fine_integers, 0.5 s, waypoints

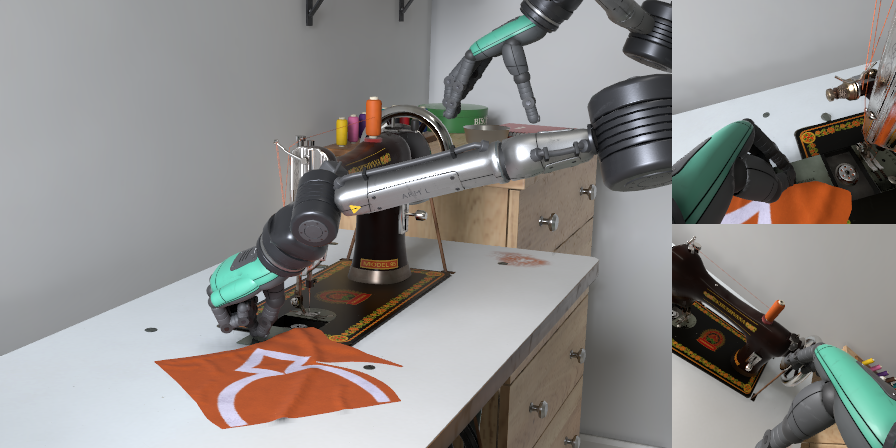R 544 55 244, 0 0 -100, 100 0 0, 96, tips 15 -12 123, 21 106 124, 4 106 125, -13 107 122, -28 104 102. L 706 427 16, 6 -42 -91, -99 -12 -1, 0, tips 17 -41 123, 17 -50 125, 7 -44 68, -10 -41 61, -21 -40 55. Camera 127 1478 399, 41 -89 -21, -91 -42 1
54399,5494,24359,22219,22209,23,9600,1492,-1201,12307,2112,10563,12425,394,10631,12533,-1256,10666,12163,-2815,10435,10224,70596,42652,1648,21064,-18803,4751,0,1663,-4129,12315,1675,-4994,12510,679,-4355,6830,-976,-4113,6060,-2127,-4009,5489

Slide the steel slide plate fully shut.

54627,5593,24271,22220,22214,-3,9600,1492,-1200,12307,2112,10562,12425,393,10631,12533,-1256,10666,12164,-2815,10434,10224,70620,38525,581,21038,-18796,4599,0,2050,-7394,10528,2457,-1679,10443,672,-4391,6414,-1072,-4299,5615,-2145,-4135,5215
